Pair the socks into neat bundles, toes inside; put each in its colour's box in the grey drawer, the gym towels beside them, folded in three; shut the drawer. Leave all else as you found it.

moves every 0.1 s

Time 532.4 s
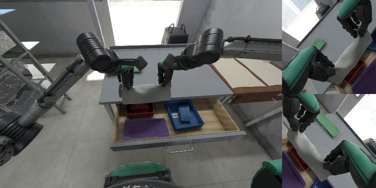C551 R524577330495600497454500589003t515534625i521550626m503553625r488547621l472549609e614521273 L487578326505600499472500404003t517468626i523451625m503449626r488453622l473451609e411573273 E495542

L499500499499500500500
Lt502465485m501509495
hold
hold
hold
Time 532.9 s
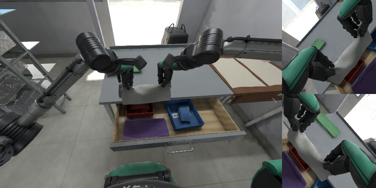C551 R524577330495600497454501589003t515534625i521550626m503553625r488547621l472549609e614521273 L486578326505600498472499404003t517468626i523450625m503449626r488453622l473451609e411573273 E495542

hold
hold
R500502497 L500502497
R500504494 L500505493
R499507490 L499508490
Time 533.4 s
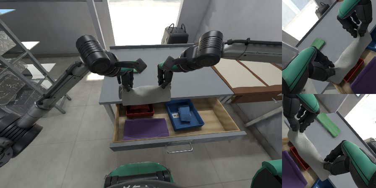C551 R524578329495600497454501589003t515534625i521550626m503553625r488547621l472549609e614521272 L486580324505600498472499404003t517467626i523450625m503449626r488453622l473451609e410574272 E495542

R499510488 L499511488501500500500
R499515488501501499500 L498516488
R499518488 L499519488
R499521490500500500500e501504500 L499522490
R500523492 L500523492
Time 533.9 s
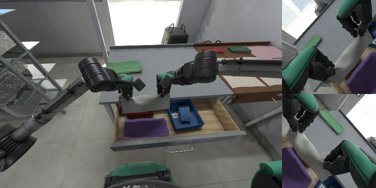C551 R523588323496600498454500589003t515534625i521550626m503553625r488547621l472549609e615524272 L486589318505600499472500404003t517467626i523450625m503449626r488453622l473451609e407578265 E495542

R500523494 L499523495
R500524496 L500523496
R500524498 L500524498
R500523499 L500524499
R500523499 L500524499
